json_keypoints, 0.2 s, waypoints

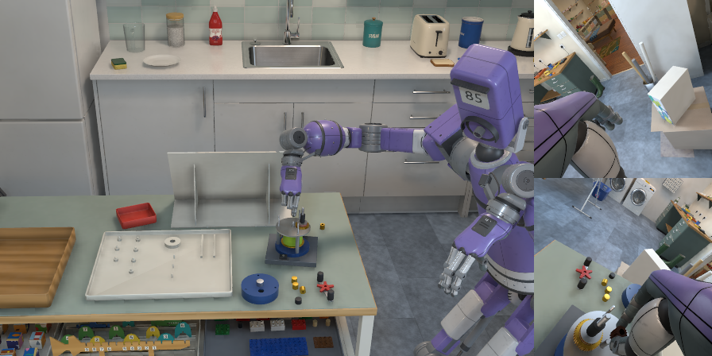R 509 -320 159, 0 -1 -100, 34 94 -1, 3, tips 15 33 124, 16 59 126, 7 44 66, -10 41 58. L 362 385 397, 0 0 -100, -94 -34 0, 96, tips 15 12 123, 21 -106 124, 4 -106 125, -13 -107 122. Base. Camera 1018 1305 1169, -22 -86 -47, -97 24 2
{"right": {"points": [509.4, -319.6, 278.6, 504.9, -331.1, 158.7, 512.7, -309.5, 158.5], "thumb": [15.1, 33.3, 124.1], "index": [16.2, 58.5, 125.7], "middle": [6.6, 44.0, 66.0], "ring": [-9.7, 41.1, 58.3]}, "left": {"points": [361.4, 384.8, 516.9, 307.2, 365.0, 396.8, 416.1, 404.8, 397.0], "thumb": [15.0, 12.0, 123.1], "index": [21.1, -105.7, 124.2], "middle": [4.0, -106.2, 125.3], "ring": [-12.6, -106.9, 121.5]}, "base": [0.0, 0.0, 0.000]}

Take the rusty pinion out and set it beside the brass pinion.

{"right": {"points": [497.2, -327.0, 318.6, 491.6, -336.7, 198.7, 501.7, -318.5, 198.5], "thumb": [15.4, 37.0, 122.9], "index": [16.8, 54.0, 123.9], "middle": [6.5, 43.9, 67.1], "ring": [-9.7, 40.2, 58.7]}, "left": {"points": [361.6, 385.2, 516.1, 307.6, 365.8, 395.8, 416.8, 405.0, 396.5]}, "base": [0.1, 0.0, 0.000]}
